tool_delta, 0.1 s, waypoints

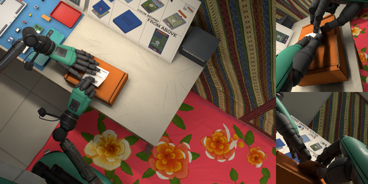R -171 1142 352, 45 47 76, 24 -88 40, 0, tips 15 41 123, 24 51 125, 6 52 125, -10 43 56, -22 41 51. L -251 1196 410, 9 98 -17, -98 12 18, 31, tips 57 -104 74, 26 -144 96, 5 -155 100, -18 -146 96, -40 -123 85. Base. Camera 1237, 1 97 26, 100 -1 0

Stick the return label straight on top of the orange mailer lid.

R499500500t501510497i499494497m500495497r500499500l500500500 L499501510499500500499t498500500i500501501m499502502r500500501l500500499 B500500500
